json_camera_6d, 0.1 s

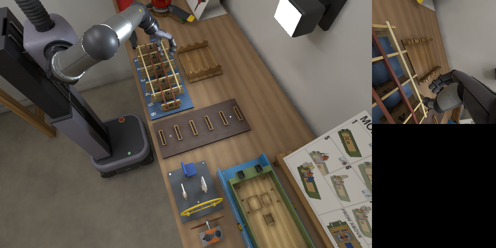R -88 -313 950, 4 78 62, 91 -28 29, 20, tips 13 23 104, 18 56 105, 4 55 105, -10 57 102. Base. Camera 843, -4 -47 -88
{"arm": {"position": [-0.088, -0.313, 0.950], "rotation": [-0.406, -0.554, 0.727, 0.913, -0.283, 0.294], "gripper": 0.020, "thumb": [0.013, 0.023, 0.104], "index": [0.018, 0.056, 0.105], "middle": [0.004, 0.055, 0.105], "ring": [-0.010, 0.057, 0.102]}, "base": [0.000, 0.000, 0.000]}

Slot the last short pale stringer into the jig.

{"arm": {"position": [-0.099, -0.334, 0.921], "rotation": [-0.406, -0.552, 0.729, 0.913, -0.280, 0.296], "gripper": 0.021, "thumb": [0.013, 0.022, 0.104], "index": [0.018, 0.056, 0.105], "middle": [0.004, 0.056, 0.105], "ring": [-0.010, 0.057, 0.102]}, "base": [0.000, 0.000, 0.000]}
